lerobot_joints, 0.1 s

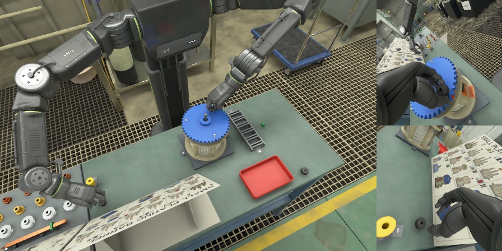R joints 85 75 -111 62 142 -60 -91, 476 -506 81, 0 0 -100, 54 84 0, 36, tips 13 15 104, 20 64 105, 5 63 105, -8 34 56, -18 33 50. L joints 111 35 -119 118 115 -33 -28, 401 12 184, 0 0 -100, 4 100 0, 22, tips 12 -21 105, 20 -56 105, 5 -55 105, -8 -36 47, -18 -35 43. Torso joints 769. Base. Camera 837 -281 824, -53 21 -82, 44 90 -6
{"right_j1.pos": 85.0, "right_j2.pos": 74.6, "right_j3.pos": -110.9, "right_j4.pos": 62.4, "right_j5.pos": 142.4, "right_j6.pos": -60.5, "right_j7.pos": -90.7, "right_grip.pos": 45, "right_thumb_x.pos": 12.8, "right_thumb_y.pos": 14.9, "right_thumb_z.pos": 104.3, "right_index_x.pos": 20.1, "right_index_y.pos": 63.5, "right_index_z.pos": 105.2, "right_middle_x.pos": 5.2, "right_middle_y.pos": 63.2, "right_middle_z.pos": 105.5, "right_ring_x.pos": -8.4, "right_ring_y.pos": 34.0, "right_ring_z.pos": 55.6, "right_little_x.pos": -17.9, "right_little_y.pos": 32.8, "right_little_z.pos": 50.1, "left_j1.pos": 110.8, "left_j2.pos": 35.2, "left_j3.pos": -119.4, "left_j4.pos": 117.8, "left_j5.pos": 115.1, "left_j6.pos": -32.7, "left_j7.pos": -27.6, "left_grip.pos": 28, "left_thumb_x.pos": 11.9, "left_thumb_y.pos": -20.8, "left_thumb_z.pos": 105.2, "left_index_x.pos": 20.2, "left_index_y.pos": -56.4, "left_index_z.pos": 105.3, "left_middle_x.pos": 4.9, "left_middle_y.pos": -54.9, "left_middle_z.pos": 105.5, "left_ring_x.pos": -8.2, "left_ring_y.pos": -35.6, "left_ring_z.pos": 47.3, "left_little_x.pos": -18.2, "left_little_y.pos": -34.8, "left_little_z.pos": 42.8, "t1.pos": 769.1, "forward.pos": 0.0, "left.pos": 0.0, "turn_left.pos": 0.0}

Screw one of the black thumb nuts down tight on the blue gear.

{"right_j1.pos": 85.0, "right_j2.pos": 74.5, "right_j3.pos": -110.9, "right_j4.pos": 62.3, "right_j5.pos": 142.4, "right_j6.pos": -60.5, "right_j7.pos": -90.7, "right_grip.pos": 45, "right_thumb_x.pos": 13.0, "right_thumb_y.pos": 15.0, "right_thumb_z.pos": 104.7, "right_index_x.pos": 20.0, "right_index_y.pos": 63.5, "right_index_z.pos": 105.5, "right_middle_x.pos": 5.2, "right_middle_y.pos": 63.4, "right_middle_z.pos": 105.5, "right_ring_x.pos": -8.5, "right_ring_y.pos": 33.6, "right_ring_z.pos": 55.0, "right_little_x.pos": -17.6, "right_little_y.pos": 32.3, "right_little_z.pos": 49.6, "left_j1.pos": 109.1, "left_j2.pos": 35.0, "left_j3.pos": -117.8, "left_j4.pos": 114.7, "left_j5.pos": 117.0, "left_j6.pos": -34.5, "left_j7.pos": -30.7, "left_grip.pos": 33, "left_thumb_x.pos": 11.4, "left_thumb_y.pos": -18.8, "left_thumb_z.pos": 105.2, "left_index_x.pos": 20.2, "left_index_y.pos": -58.9, "left_index_z.pos": 105.3, "left_middle_x.pos": 4.9, "left_middle_y.pos": -58.4, "left_middle_z.pos": 105.5, "left_ring_x.pos": -8.3, "left_ring_y.pos": -34.9, "left_ring_z.pos": 48.1, "left_little_x.pos": -17.9, "left_little_y.pos": -34.8, "left_little_z.pos": 42.7, "t1.pos": 769.2, "forward.pos": 0.1, "left.pos": 0.2, "turn_left.pos": 0.0}
